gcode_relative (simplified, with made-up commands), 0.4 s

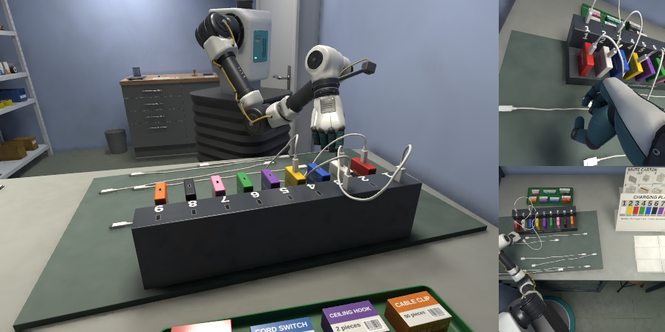R 529 -270 94, 8 26 -96, 44 -87 -20, 11, tips 18 29 106, 17 66 108, 7 43 74, -10 41 66, -21 39 59. Base. Camera 797 -934 347, -59 70 -39, 77 64 -2

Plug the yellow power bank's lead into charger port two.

G91 G1 X-4.3 Y-38.9 Z-17.3 A-8.0 B4.3 C-16.7 S11.1
